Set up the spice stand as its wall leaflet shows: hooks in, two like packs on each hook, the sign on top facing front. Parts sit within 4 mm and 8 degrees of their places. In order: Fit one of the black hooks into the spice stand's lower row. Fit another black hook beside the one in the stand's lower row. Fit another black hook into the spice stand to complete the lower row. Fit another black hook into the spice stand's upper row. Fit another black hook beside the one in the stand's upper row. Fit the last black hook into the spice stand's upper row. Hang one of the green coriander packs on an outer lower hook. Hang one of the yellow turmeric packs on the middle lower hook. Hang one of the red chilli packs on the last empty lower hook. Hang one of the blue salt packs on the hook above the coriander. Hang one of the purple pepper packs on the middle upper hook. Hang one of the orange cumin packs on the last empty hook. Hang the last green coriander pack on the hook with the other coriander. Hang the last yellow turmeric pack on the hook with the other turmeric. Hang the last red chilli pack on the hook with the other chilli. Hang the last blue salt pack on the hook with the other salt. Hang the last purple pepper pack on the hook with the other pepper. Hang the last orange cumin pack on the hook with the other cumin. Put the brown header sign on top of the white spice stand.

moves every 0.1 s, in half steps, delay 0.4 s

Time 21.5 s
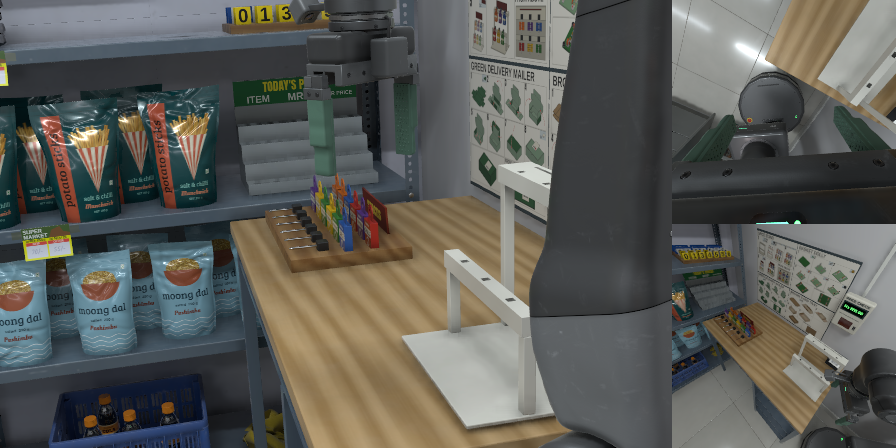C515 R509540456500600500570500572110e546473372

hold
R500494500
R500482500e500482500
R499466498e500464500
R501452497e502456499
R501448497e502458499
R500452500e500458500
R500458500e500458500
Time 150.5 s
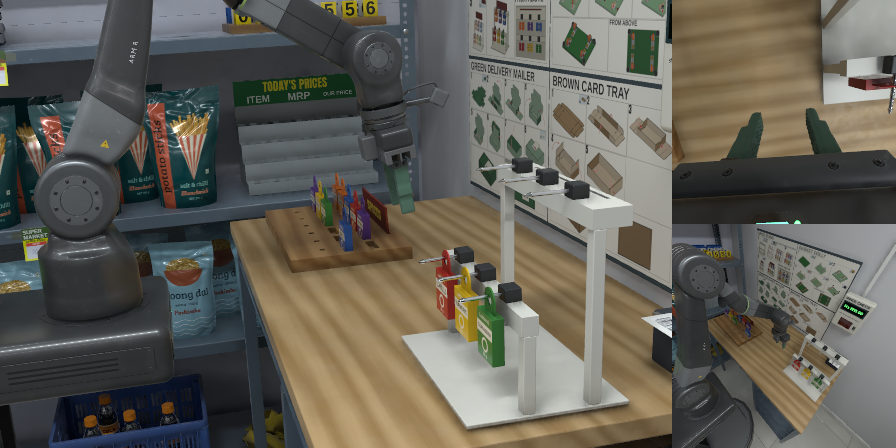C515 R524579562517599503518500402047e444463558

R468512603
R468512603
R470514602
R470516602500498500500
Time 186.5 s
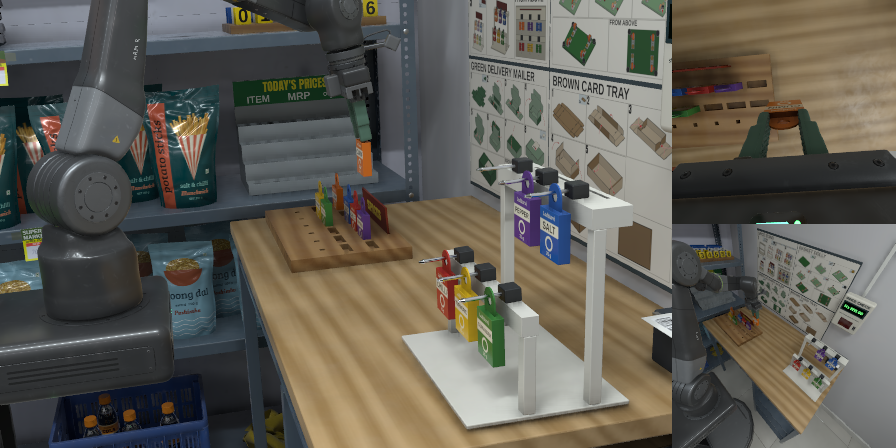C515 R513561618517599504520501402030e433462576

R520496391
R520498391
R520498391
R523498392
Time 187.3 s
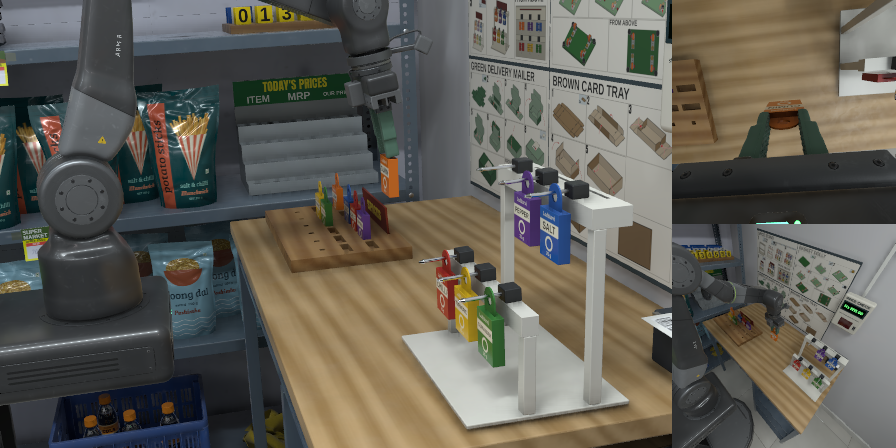C515 R522560571517599504520501402030e431459559

R539500398
R546502404
R552502417
R551502443
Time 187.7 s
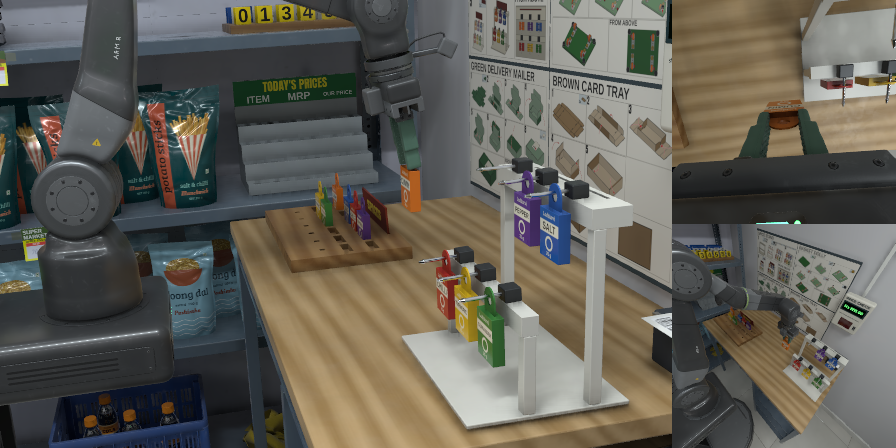C515 R529560547517598504519501402030e436460553

R544500471
R524498491
hold
hold
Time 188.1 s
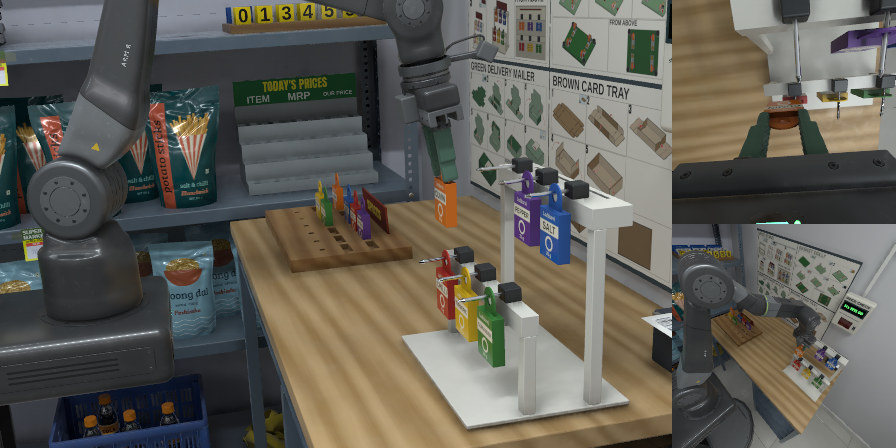C515 R539561528517598504519501402030e446464547

hold
hold
hold
hold
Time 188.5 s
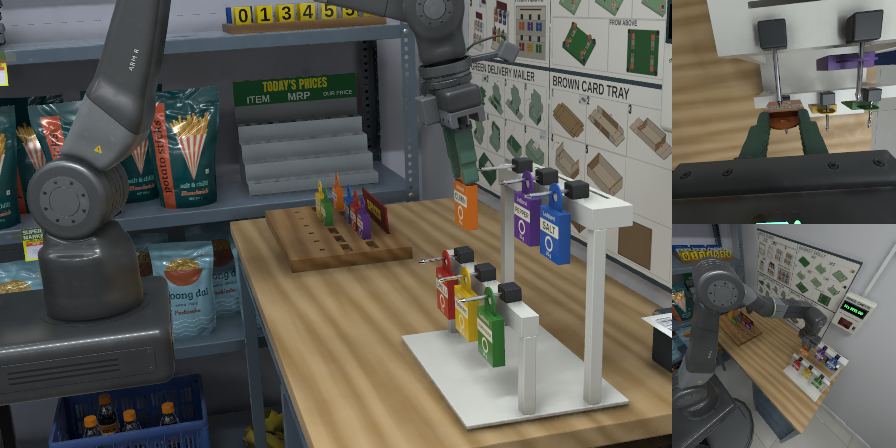C515 R544561525517598504519500402030e452466546

R497498503
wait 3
R508498503
R520498506499502503500
R533498509
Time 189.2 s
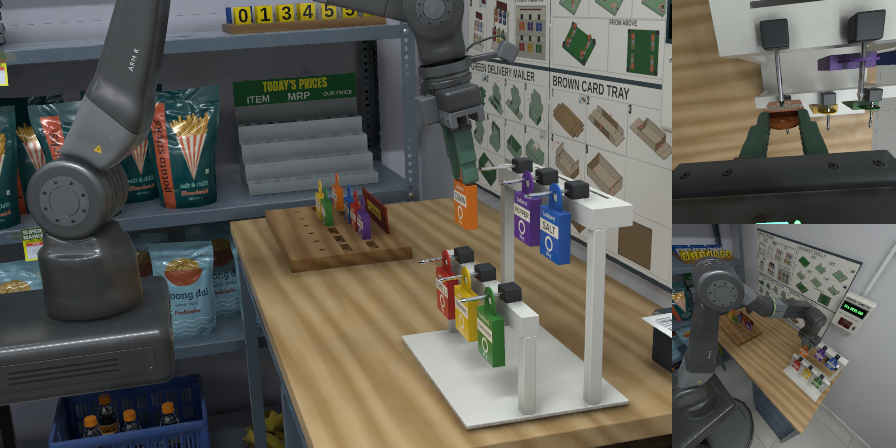C515 R544561526517598503519500402030e452466546

R537498509500500500500
R537500509
R535500508
R525504506
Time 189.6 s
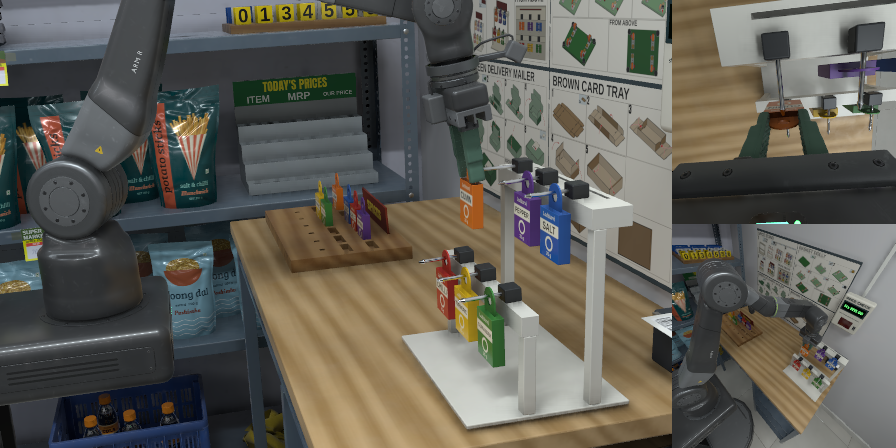C515 R548561527516599503518500402030e454467546

R515506504
R505504502
hold
hold
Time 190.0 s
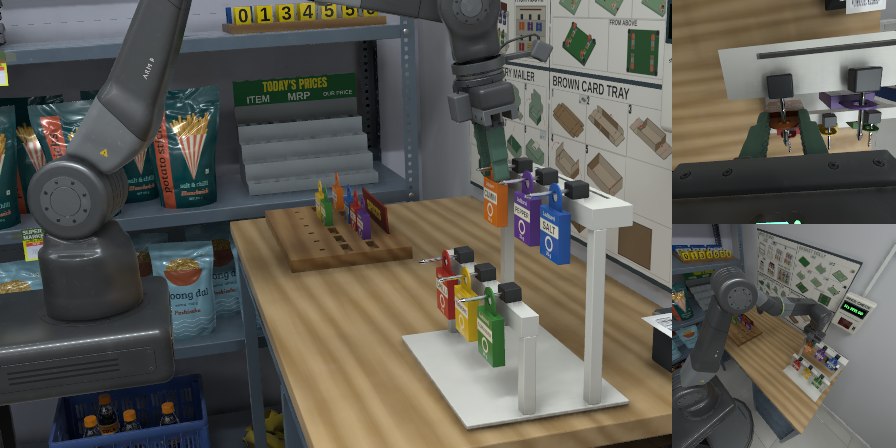C515 R556562528516599503519500402030e461471546

hold
R498498501
R498498501500500500517
hold
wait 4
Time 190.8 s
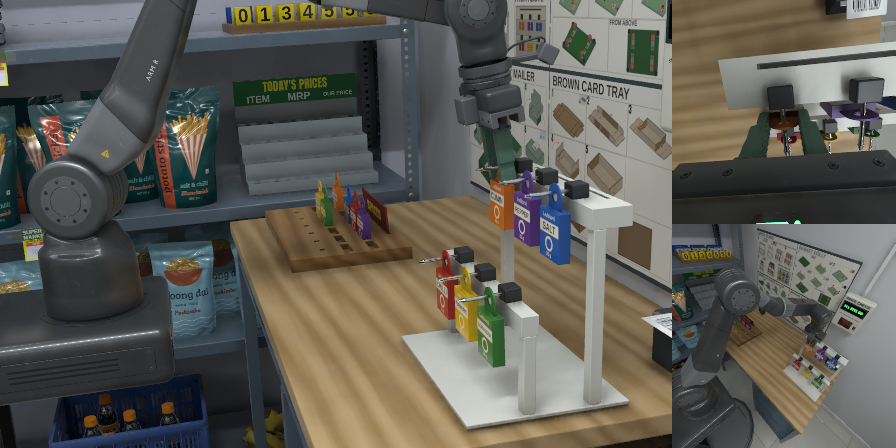C515 R558563528516599503519500402030e463473546

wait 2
R496478500
R494458501
R491454504
R490460511
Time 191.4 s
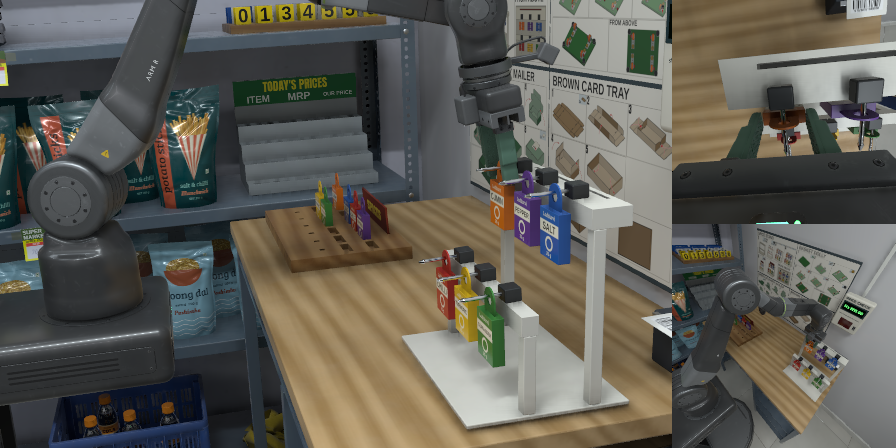C515 R558563528516599503519500402047e463473546

R481462531
R472464555
R462472579
R458484594
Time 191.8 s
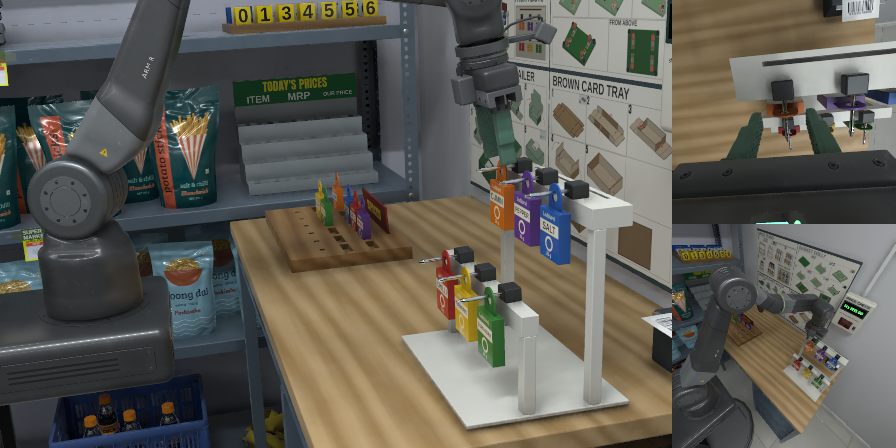C515 R556555529516599503519500402047e461471547

R456494600
R456502600
R456506600
R456508600
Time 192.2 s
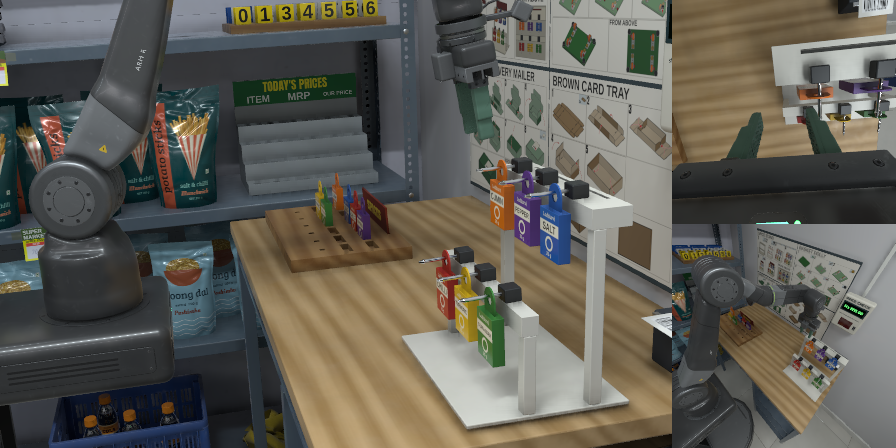C515 R550548542516599503519500402047e453467551

R457510599
R457512599
R457516599
R457516599502498499500
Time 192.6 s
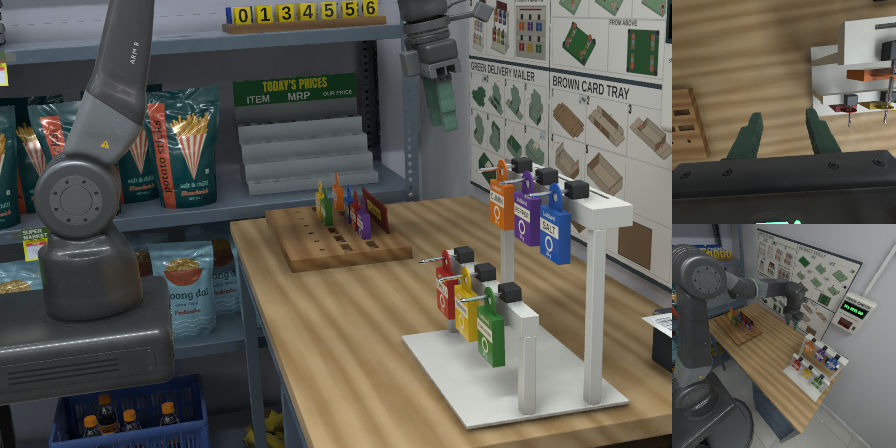C515 R541549564516599503518500402047e444463558

R459518598
R458518596
R458522596
R459522598
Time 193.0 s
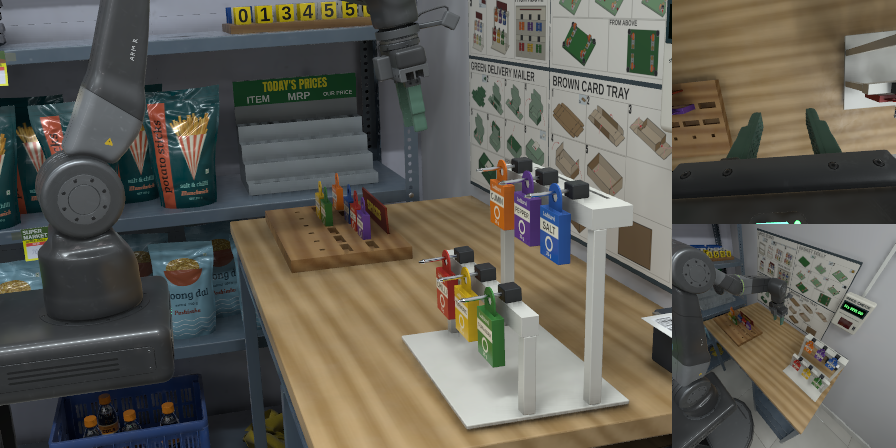C515 R532553586516599503519500402047e439462564

R460524595
R460524595
R460524595
R460528595
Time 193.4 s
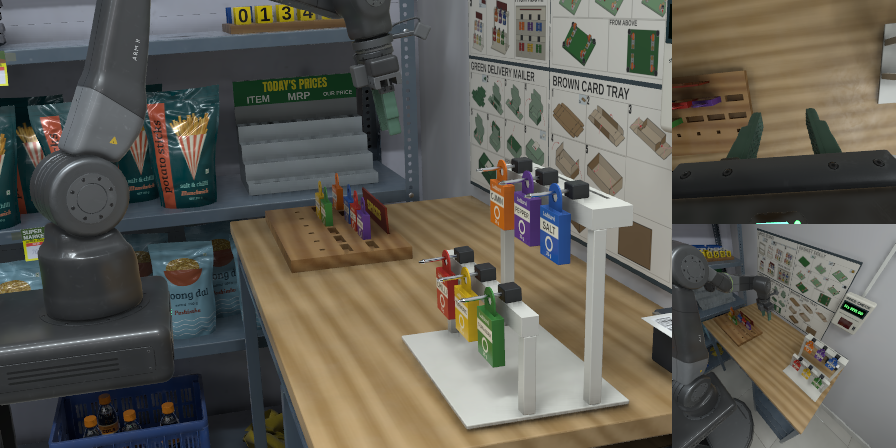C515 R523557608517599503519500402047e436462571

R460528595
R459530594
R461532593
R463534592
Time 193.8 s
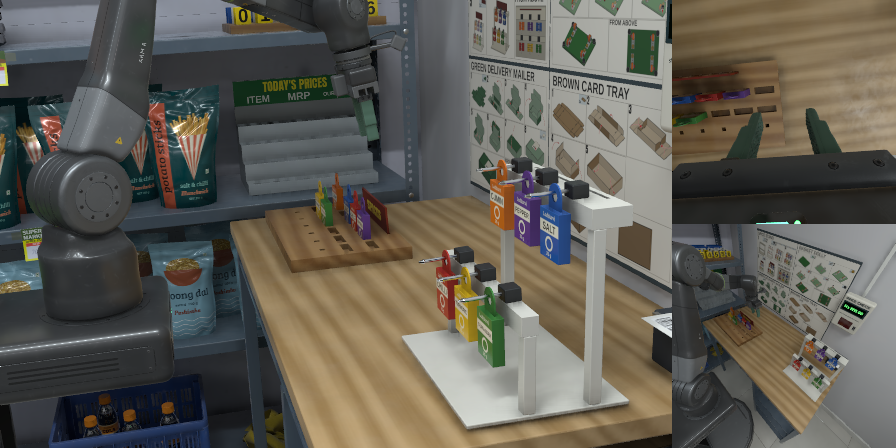C515 R515563630517599503519500402047e436465580

R463536592
R462540590502498499500
R461544588
R464548585
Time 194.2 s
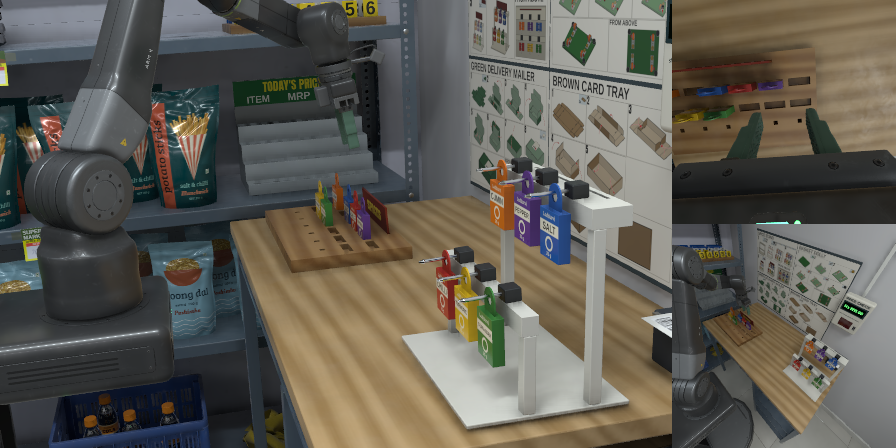C515 R507570651517599503519500402047e436469592

R466554579
R470560569
R478554548
R488542526
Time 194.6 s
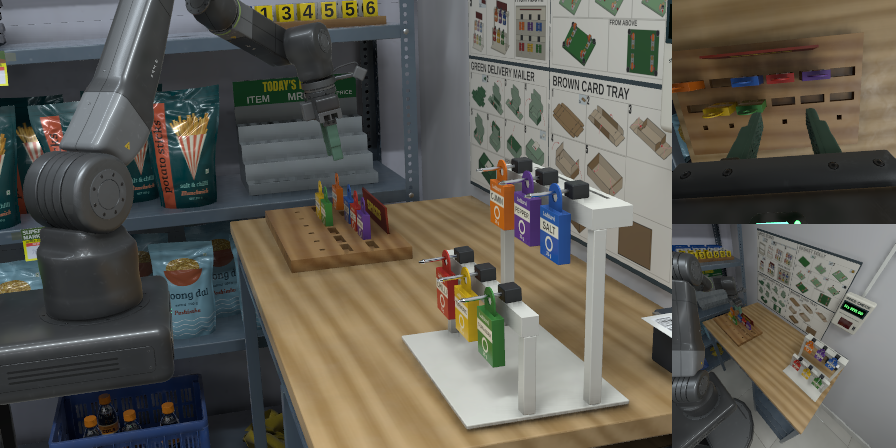C515 R499580671517598503520500402047e436477605

R495522509
R497506499500500500500
hold
hold
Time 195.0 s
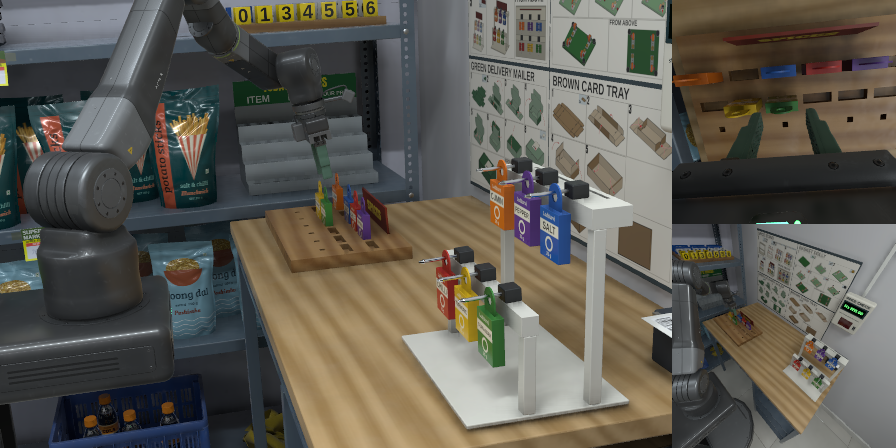C515 R493592685517598503520500402047e436486618

hold
hold
hold
R499496494
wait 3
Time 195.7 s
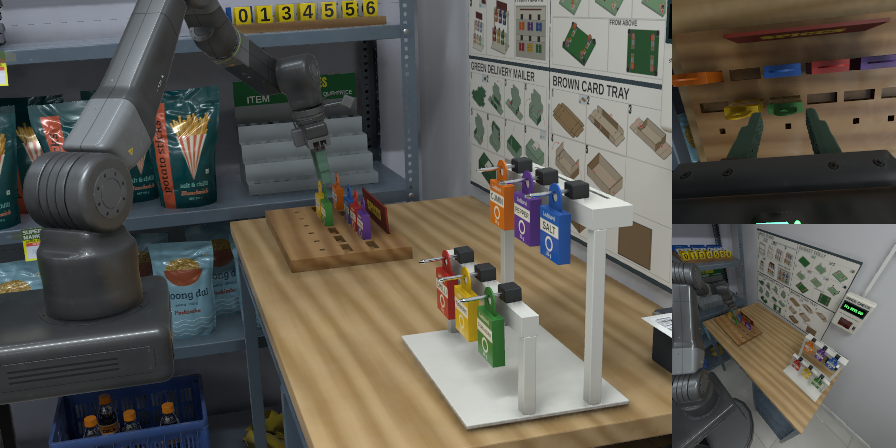C515 R493594685517599503520500402047e436488620

R500510500
R500522500
R499534498
R498540496
R499534498
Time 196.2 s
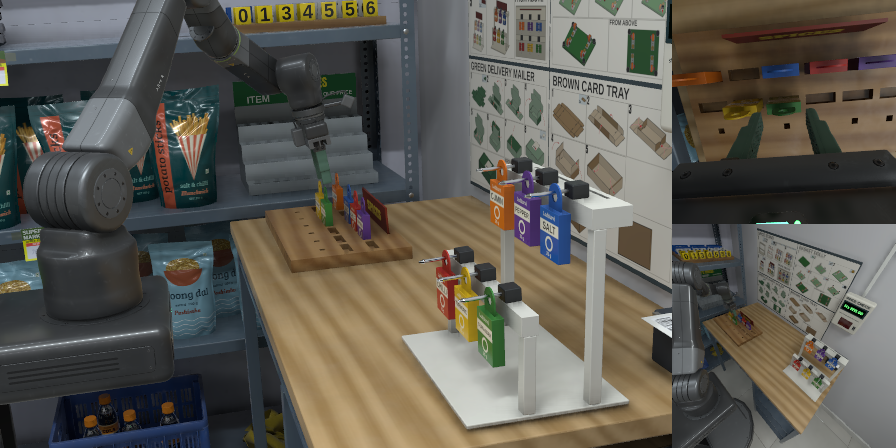C515 R493594685517599503520500402047e436488619

R499522498
R499510498
hold
hold
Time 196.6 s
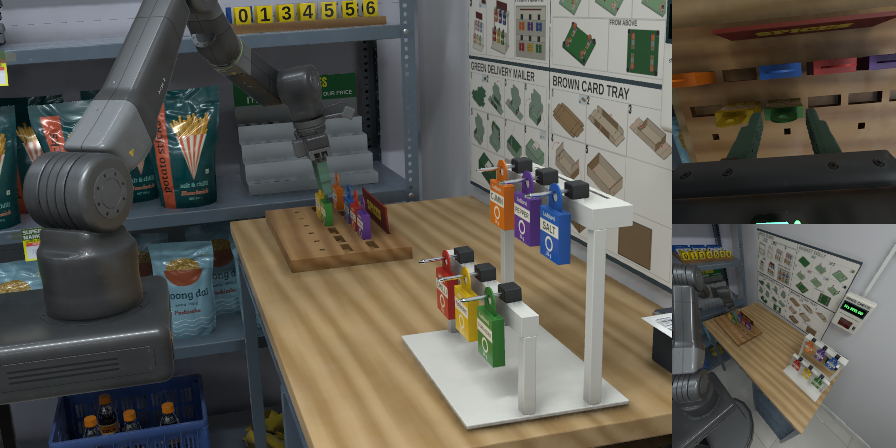C515 R493601685517599503520500402047e438491622

R498498496502500499460
R498498496502500499460
R499498498500500500460
R497498499
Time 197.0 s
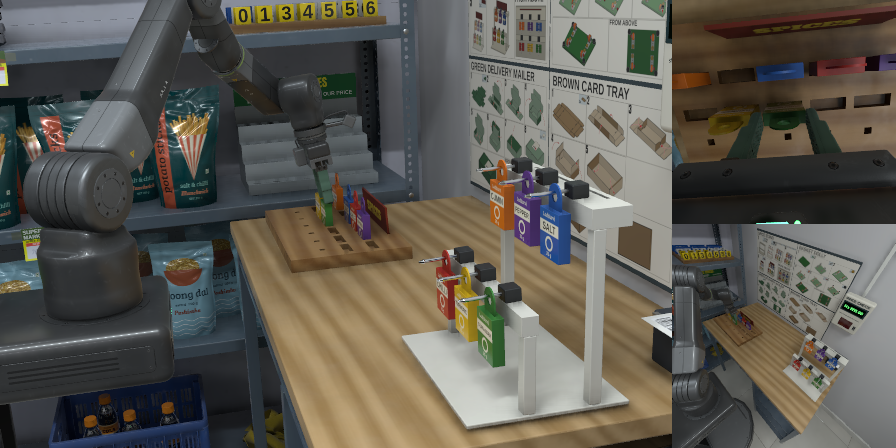C515 R493604685517599503520500402047e438492623

R497498499500500500490
R498498496500500500490
R498498496500500500490
hold
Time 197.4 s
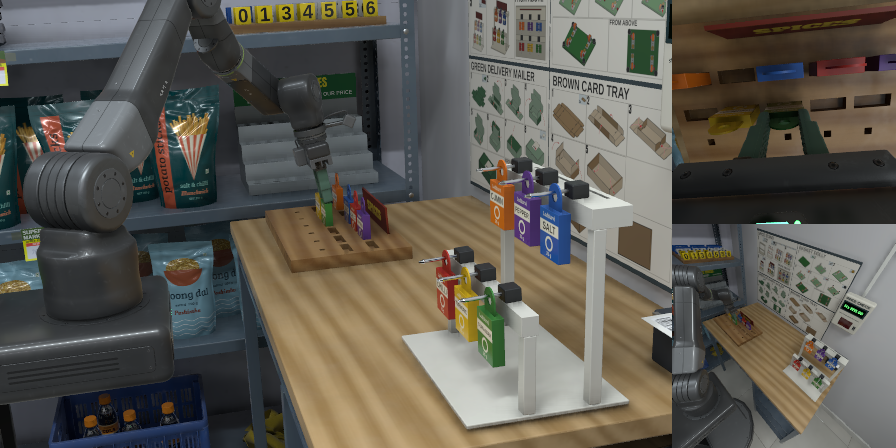C515 R493604685517598504520500402031e438492623

R499498498
hold
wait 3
R499478498
R498460496
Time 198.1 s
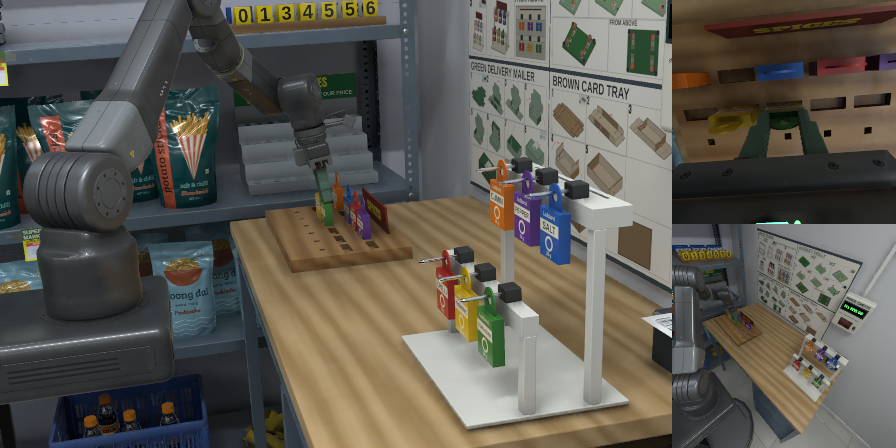C515 R493604685517598504520500402030e438492623

R498456492
R499460483
R502458457
R507460429
R510466407
R509474395
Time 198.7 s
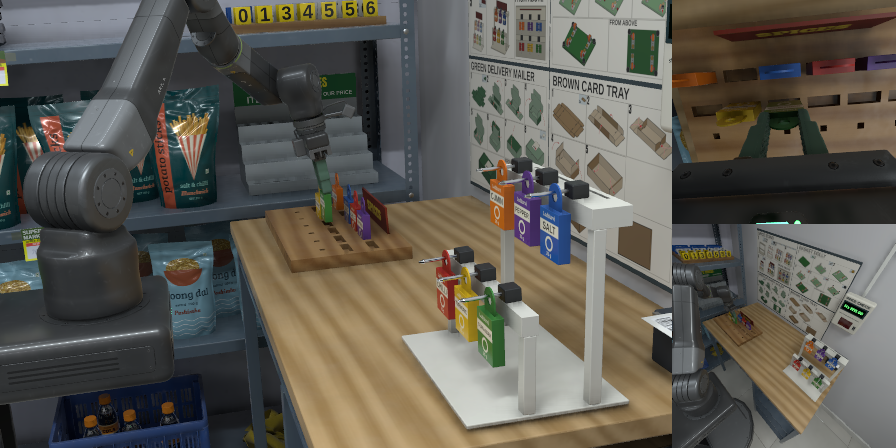C515 R493598685517598504520500402030e437489621

R509480390
R511486389
R511490389
R511492389
